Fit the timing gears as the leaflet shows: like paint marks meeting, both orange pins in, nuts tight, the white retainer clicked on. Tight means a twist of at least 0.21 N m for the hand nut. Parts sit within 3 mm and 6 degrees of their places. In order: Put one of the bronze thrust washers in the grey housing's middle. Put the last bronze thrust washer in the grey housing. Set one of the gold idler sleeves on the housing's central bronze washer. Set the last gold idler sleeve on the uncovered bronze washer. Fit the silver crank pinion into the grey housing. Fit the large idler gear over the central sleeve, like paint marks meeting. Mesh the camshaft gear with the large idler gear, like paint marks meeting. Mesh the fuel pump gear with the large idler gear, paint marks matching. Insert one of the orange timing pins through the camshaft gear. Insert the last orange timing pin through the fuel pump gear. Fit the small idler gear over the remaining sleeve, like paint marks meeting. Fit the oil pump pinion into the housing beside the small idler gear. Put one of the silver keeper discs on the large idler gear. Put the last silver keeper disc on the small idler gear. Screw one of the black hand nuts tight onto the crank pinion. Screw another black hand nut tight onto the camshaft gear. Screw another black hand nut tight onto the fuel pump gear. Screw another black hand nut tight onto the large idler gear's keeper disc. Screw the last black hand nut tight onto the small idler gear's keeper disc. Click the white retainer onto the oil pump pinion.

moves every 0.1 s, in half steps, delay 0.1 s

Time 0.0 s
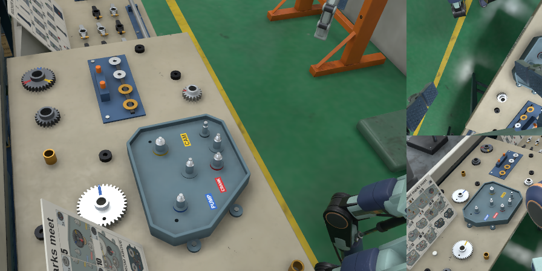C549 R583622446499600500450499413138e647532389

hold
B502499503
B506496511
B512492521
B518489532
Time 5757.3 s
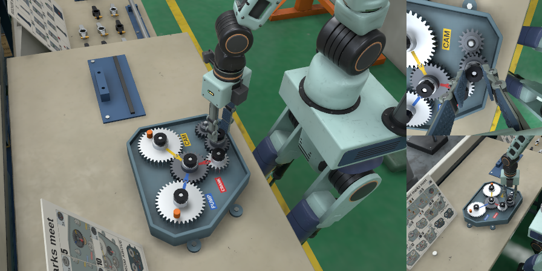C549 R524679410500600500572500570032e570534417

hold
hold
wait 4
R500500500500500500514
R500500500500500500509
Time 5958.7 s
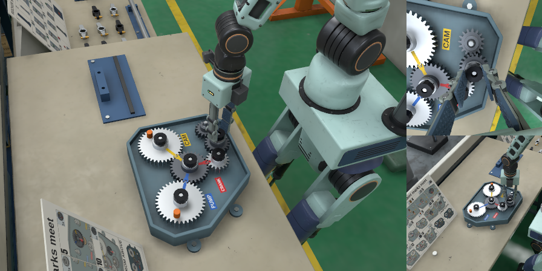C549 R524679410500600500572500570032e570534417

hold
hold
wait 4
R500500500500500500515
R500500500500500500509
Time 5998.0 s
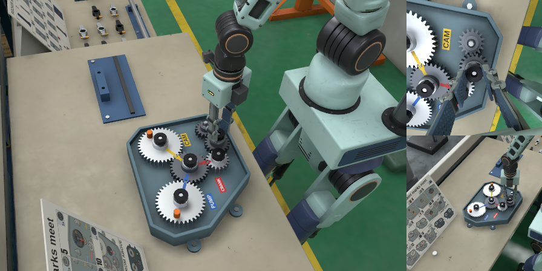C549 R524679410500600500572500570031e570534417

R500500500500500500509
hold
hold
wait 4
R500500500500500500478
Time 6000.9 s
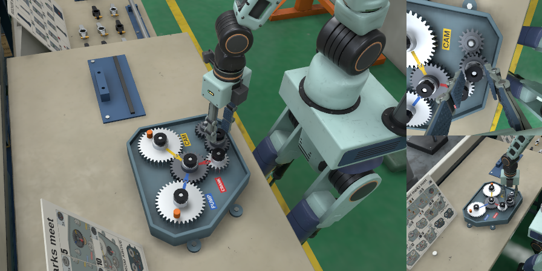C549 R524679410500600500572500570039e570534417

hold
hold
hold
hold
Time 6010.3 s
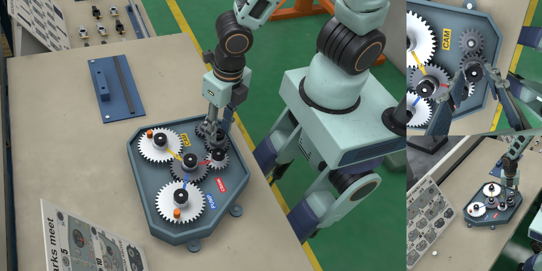C549 R524679410500600500572500570041e570534417

hold
hold
hold
hold
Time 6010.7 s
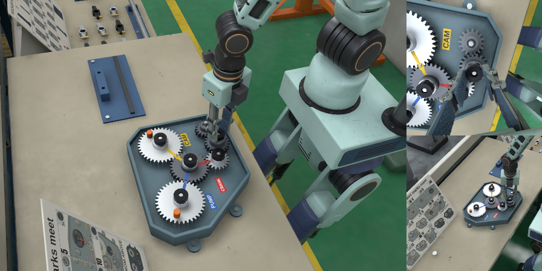C549 R524679410500600500572500570032e570534417

hold
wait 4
R500500500500500500514
R500500500500500500509
hold
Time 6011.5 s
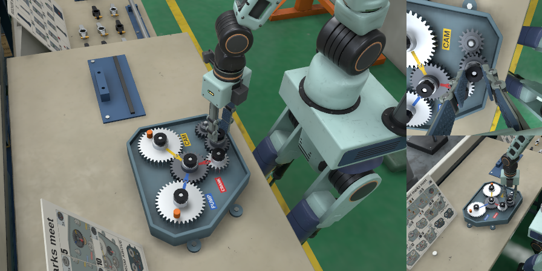C549 R524679410500600500572500570032e570534417

hold
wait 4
R500500500500500500478
hold
hold
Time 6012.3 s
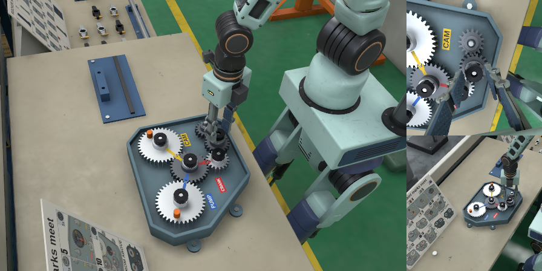C549 R524679410500600500572500570040e570534417

hold
hold
hold
hold
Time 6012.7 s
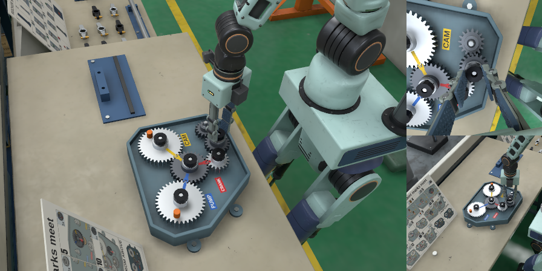C549 R524679410500600500572500570032e570534417

hold
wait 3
R500500500500500500514
R500500500500500500509
hold
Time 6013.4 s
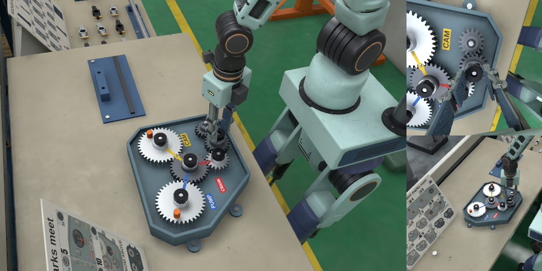C549 R524679410500600500572500570039e570534417

hold
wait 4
R500500500500500500478
hold
hold
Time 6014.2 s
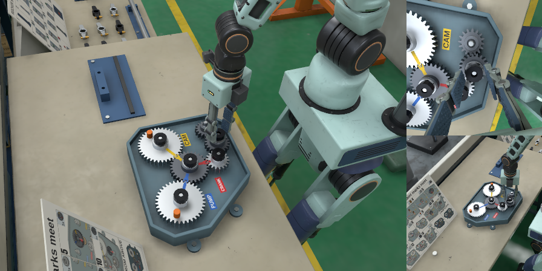C549 R524679410500600500572500570039e570534417

hold
hold
hold
hold
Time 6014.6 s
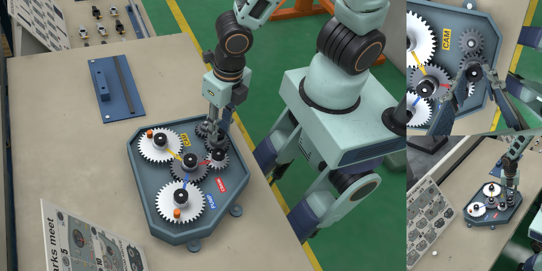C549 R524679410500600500572500570031e570534417

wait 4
R500500500500500500514
R500500500500500500509
hold
hold
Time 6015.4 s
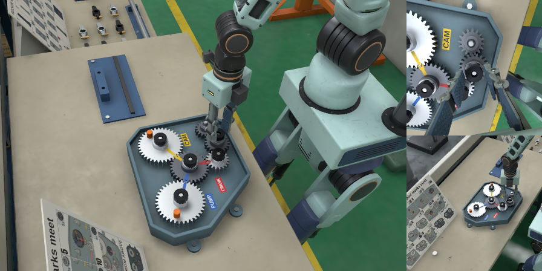C549 R524679410500600500572500570042e570534417

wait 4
R500500500500500500478
hold
hold
hold
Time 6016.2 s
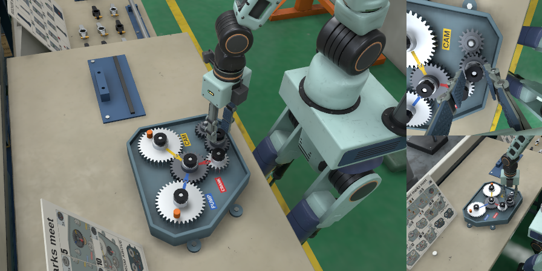C549 R524679410500600500572500570034e570534417

hold
hold
hold
hold
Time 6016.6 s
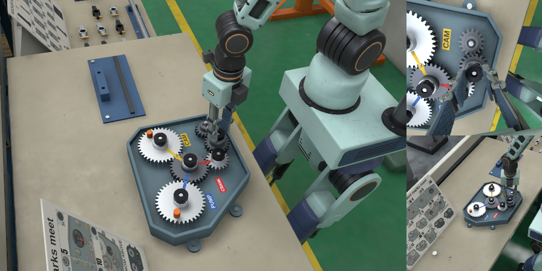C549 R524679410500600500572500570031e570534417

hold
hold
hold
R500500500500500500514
R500500500500500500509
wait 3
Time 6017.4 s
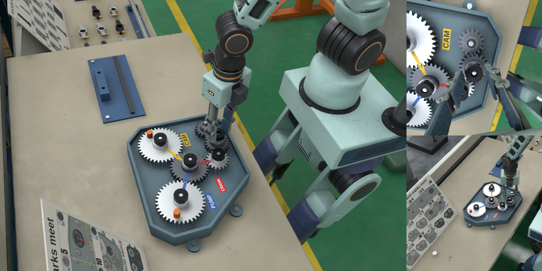C549 R524679410500600500572500570040e570534417

hold
hold
hold
R500500500500500500478
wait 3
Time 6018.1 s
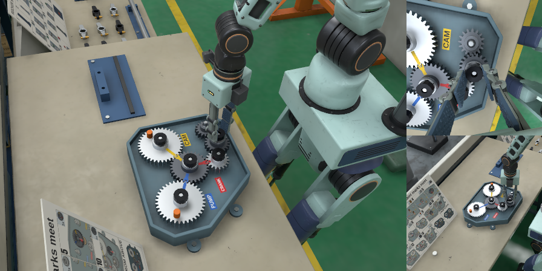C549 R524679410500600500572500570032e570534417

hold
hold
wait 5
R500500500500500500514
R500500500500500500509
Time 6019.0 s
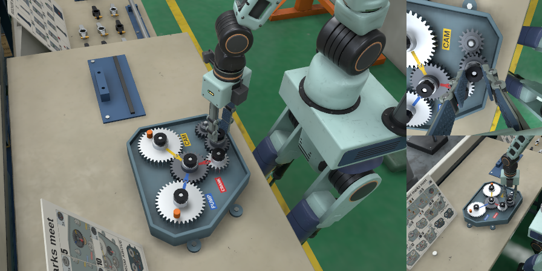C549 R524679410500600500572500570031e570534417

hold
hold
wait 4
R500500500500500500478
hold
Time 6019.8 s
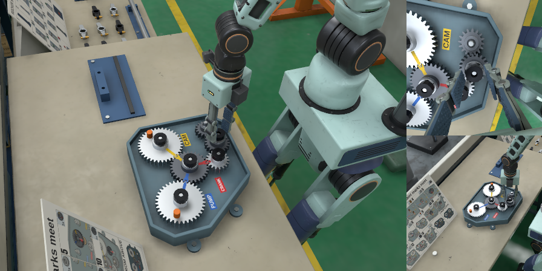C549 R524679410500600500572500570041e570534417

hold
hold
hold
hold
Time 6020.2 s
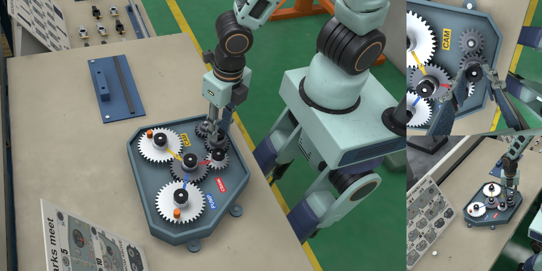C549 R524679410500600500572500570032e570534417

hold
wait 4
R500500500500500500514
R500500500500500500509
hold
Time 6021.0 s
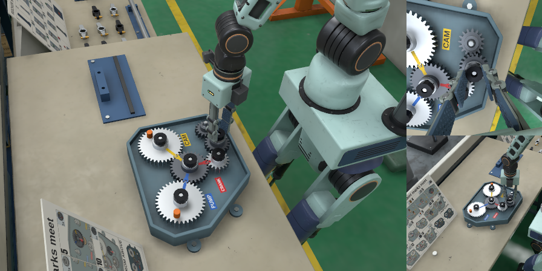C549 R524679410500600500572500570031e570534417

hold
hold
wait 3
R500500500500500500478
hold
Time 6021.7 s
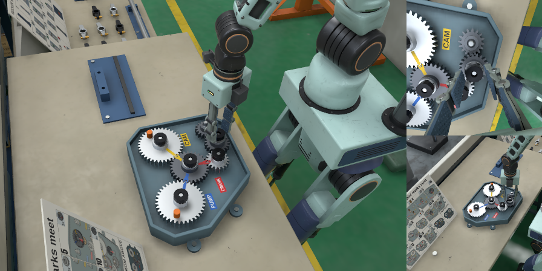C549 R524679410500600500572500570041e570534417

hold
hold
hold
hold
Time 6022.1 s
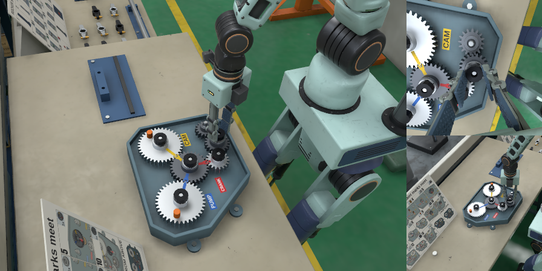C549 R524679410500600500572500570032e570534417

hold
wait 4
R500500500500500500514
R500500500500500500509
hold
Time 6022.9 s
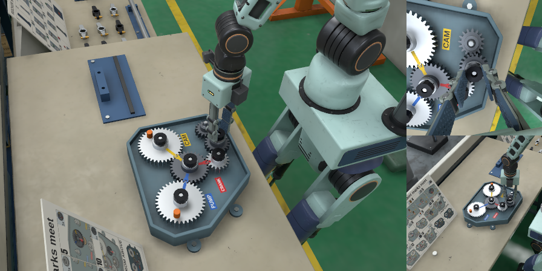C549 R524679410500600500572500570033e570534417

hold
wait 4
R500500500500500500478
hold
hold
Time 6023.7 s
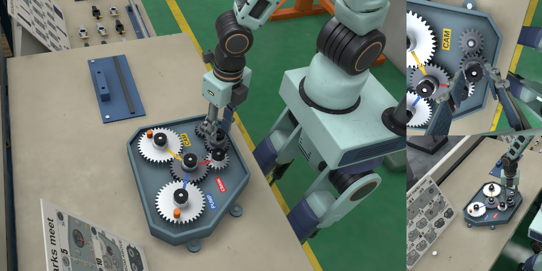C549 R524679410500600500572500570037e570534417

hold
hold
hold
hold
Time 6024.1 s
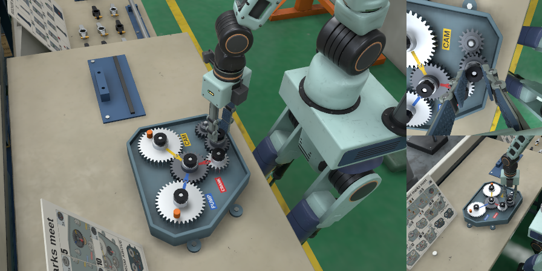C549 R524679410500600500572500570031e570534417

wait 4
R500500500500500500514
R500500500500500500509
hold
hold
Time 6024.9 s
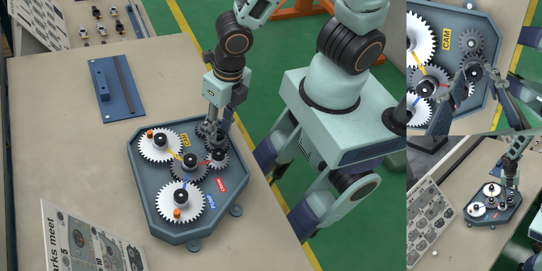C549 R524679410500600500572500570041e570534417

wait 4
R500500500500500500478
hold
hold
hold
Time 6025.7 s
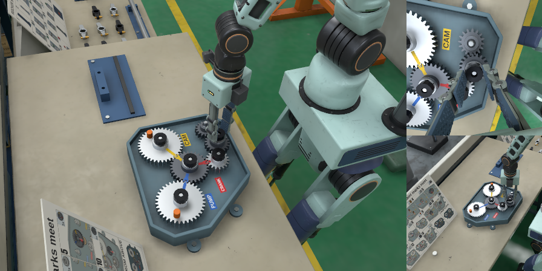C549 R524679410500600500572500570032e570534417

hold
hold
hold
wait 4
R500500500500500500515
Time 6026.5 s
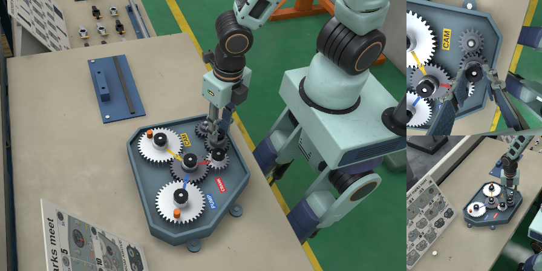C549 R524679410500600500572500570031e570534417

R500500500500500500509
hold
hold
hold
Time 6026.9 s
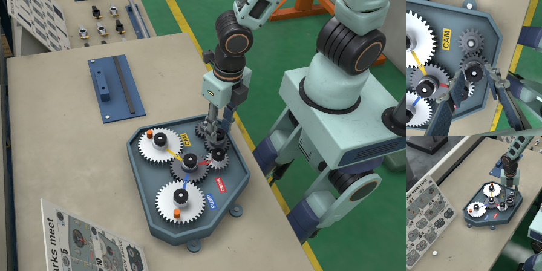C549 R524679410500600500572500570041e570534417

hold
hold
hold
R500500500500500500478
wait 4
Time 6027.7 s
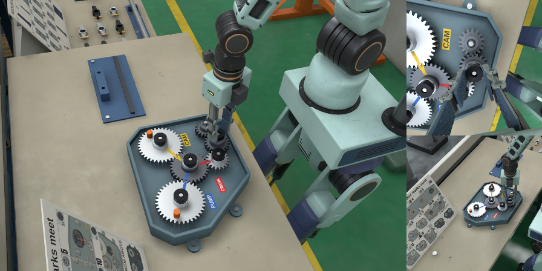C549 R524679410500600500572500570032e570534417

hold
hold
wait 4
R500500500500500500515
R500500500500500500509
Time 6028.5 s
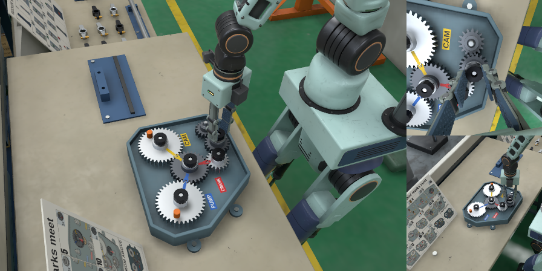C549 R524679410500600500572500570031e570534417

hold
hold
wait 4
R500500500500500500478
hold
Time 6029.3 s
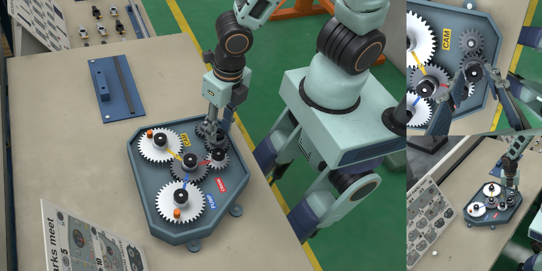C549 R524679410500600500572500570041e570534417

hold
hold
hold
hold
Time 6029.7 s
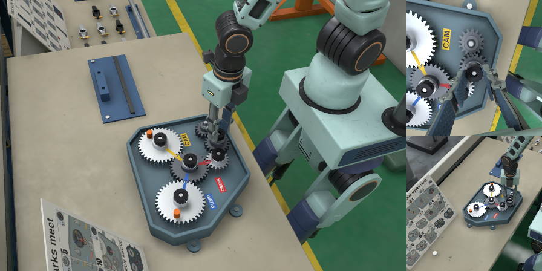C549 R524679410500600500572500570032e570534417

hold
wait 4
R500500500500500500514
R500500500500500500509
hold
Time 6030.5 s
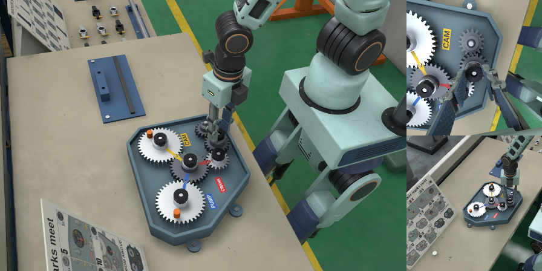C549 R524679410500600500572500570035e570534417

hold
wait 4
R500500500500500500478
hold
hold
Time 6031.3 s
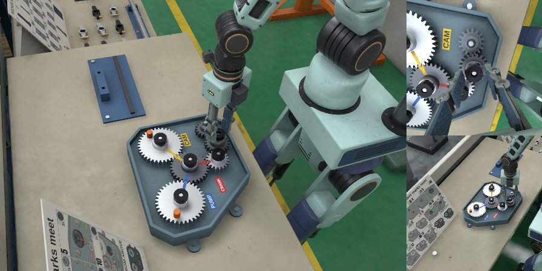C549 R524679410500600500572500570038e570534417

hold
hold
hold
hold
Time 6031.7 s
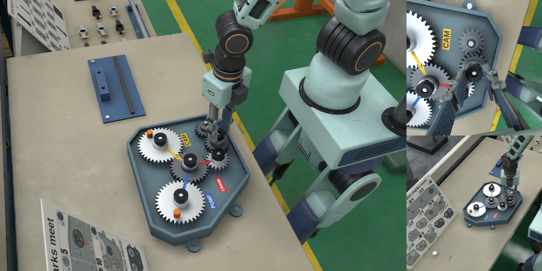C549 R524679410500600500572500570031e570534417

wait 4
R500500500500500500514
R500500500500500500509
hold
hold
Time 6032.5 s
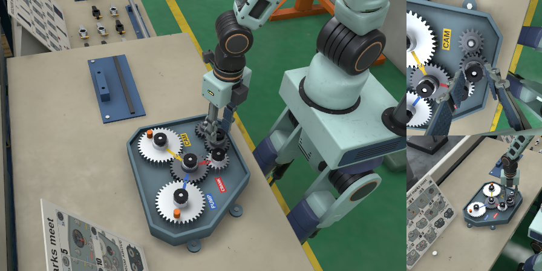C549 R524679410500600500572500570040e570534417

hold
hold
hold
hold
R500500500500500500478
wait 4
